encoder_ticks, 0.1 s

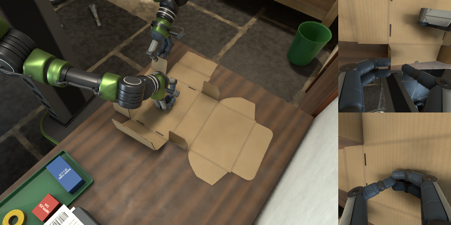R joints -18 10 75 61 -65 80, 547 57 8, 26 36 -90, 10 -93 -34, 0, tips 0 -6 128, 12 3 130, -12 1 125. L joints 11 -5 105 60 -102 89, 433 147 71, 6 -32 -95, -3 -95 31, 21, tips 0 22 130, 12 -16 128, -12 -15 127. Torso joints 653. Base. Camera 799 -375 745, -27 44 -86, 85 53 1
1847,2159,2903,2746,1313,2957,0,0,-6,128,12,3,130,-12,1,125,2168,1989,3242,2726,884,3066,21,0,22,130,12,-16,128,-12,-15,127,653,0,0,2048

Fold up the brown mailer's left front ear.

1849,2160,2873,2772,1324,2924,0,0,-6,128,12,3,130,-12,8,131,2147,1986,3183,2804,934,3036,23,0,23,129,12,-17,129,-12,-18,131,652,0,0,2048
